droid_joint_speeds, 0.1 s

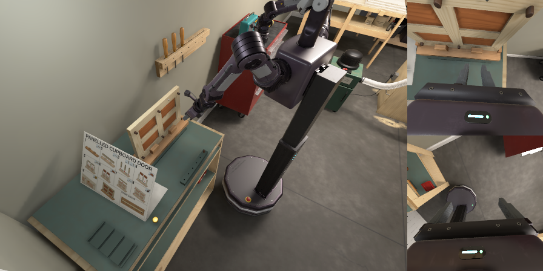R joints -32 132 34 117 -67 28 147, 430 -276 330, 0 0 -100, 0 -100 0, 110. L joints 5 136 -55 137 -1 -16 -54, 356 454 241, 55 14 -83, 25 -97 0, 28. Torso joints 855. Base. Camera -257 997 1050, 43 -48 -76, -71 -70 5

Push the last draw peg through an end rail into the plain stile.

[0.00, 0.00, 0.00, 0.00, 0.00, 0.00, 0.00, 0.00, -0.30, -0.14, 0.26, -0.19, -0.53, 0.41, 0.23, 0.72, 0.000, 0.000, 0.000, 0.00]
